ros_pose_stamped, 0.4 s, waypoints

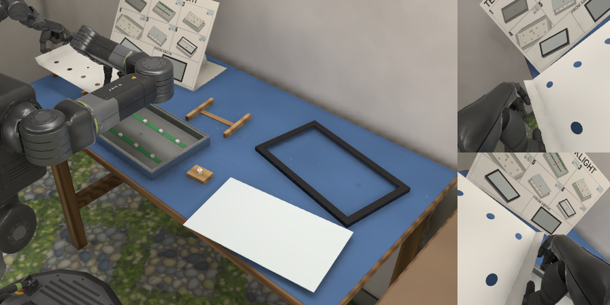R 545 41 76, 0 0 -100, 99 -17 0, 30, tips 15 16 107, 16 79 107, 6 43 74, -10 40 66, -21 39 60. L 601 374 77, 1 0 -100, -99 16 -1, 30, tips 15 -15 107, 16 -78 108, 7 -43 74, -10 -41 66, -22 -39 60. Base. Camera -518 -1014 971, 66 41 -63, 52 -85 0
right_pose: {position: {x: 0.5449, y: 0.0415, z: 0.0756}, orientation: {x: 0.763, y: 0.646, z: 0.000, w: 0.002}}
right_gripper: {position: 0.0301}
right_thumb: {thumb_x: 0.0155, thumb_y: 0.0157, thumb_z: 0.1071}
right_index: {index_x: 0.0158, index_y: 0.0785, index_z: 0.1074}
right_middle: {middle_x: 0.0057, middle_y: 0.0431, middle_z: 0.0744}
right_ring: {ring_x: -0.0097, ring_y: 0.0405, ring_z: 0.0663}
right_little: {little_x: -0.0213, little_y: 0.0392, little_z: 0.0598}
left_pose: {position: {x: 0.6014, y: 0.3742, z: 0.0766}, orientation: {x: -0.647, y: 0.763, z: -0.002, w: 0.002}}
left_gripper: {position: 0.0303}
left_thumb: {thumb_x: 0.0151, thumb_y: -0.0155, thumb_z: 0.1071}
left_index: {index_x: 0.0157, index_y: -0.0784, index_z: 0.1082}
left_middle: {middle_x: 0.0065, middle_y: -0.0431, middle_z: 0.0743}
left_ring: {ring_x: -0.0096, ring_y: -0.0405, ring_z: 0.0656}
left_little: {little_x: -0.0217, little_y: -0.0391, little_z: 0.0600}
base: {forward: 0.0000, left: 0.0000, turn_left: 0.000}

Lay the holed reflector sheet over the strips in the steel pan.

right_pose: {position: {x: 0.5203, y: -0.0549, z: 0.0767}, orientation: {x: 0.737, y: 0.676, z: -0.003, w: -0.001}}
right_thumb: {thumb_x: 0.0182, thumb_y: 0.0156, thumb_z: 0.1071}
right_index: {index_x: 0.0157, index_y: 0.0786, index_z: 0.1068}
right_middle: {middle_x: 0.0062, middle_y: 0.0428, middle_z: 0.0739}
right_ring: {ring_x: -0.0097, ring_y: 0.0404, ring_z: 0.0660}
right_little: {little_x: -0.0211, little_y: 0.0392, little_z: 0.0600}
left_pose: {position: {x: 0.5497, y: 0.2767, z: 0.0783}, orientation: {x: -0.676, y: 0.737, z: 0.001, w: 0.001}}
left_gripper: {position: 0.0304}
left_thumb: {thumb_x: 0.0181, thumb_y: -0.0148, thumb_z: 0.1070}
left_index: {index_x: 0.0157, index_y: -0.0786, index_z: 0.1072}
left_middle: {middle_x: 0.0065, middle_y: -0.0431, middle_z: 0.0744}
left_ring: {ring_x: -0.0096, ring_y: -0.0400, ring_z: 0.0648}
left_little: {little_x: -0.0215, little_y: -0.0390, little_z: 0.0593}
base: {forward: -0.0001, left: -0.0001, turn_left: 0.000}
